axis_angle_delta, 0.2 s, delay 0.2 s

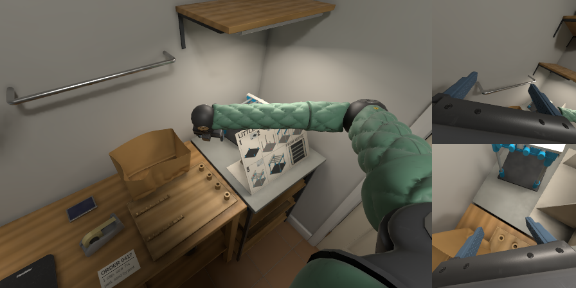R 749 -250 203, 40 -26 -88, -56 -83 -1, 90. L 620 333 679, 91 -40 -7, -39 -92 6, 110. Base. Head -22 45. Camera 137 -28 811, 65 -27 -71, -37 -93 0

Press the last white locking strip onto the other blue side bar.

right position: 5.6 -1.3 3.4; rotation: 0.01 0.09 -1.00 4.1
left position: 0.0 0.0 0.0; rotation: 0.58 0.76 -0.30 0.1
base: 0.0 0.0 0.0
head: 0.1 0.0
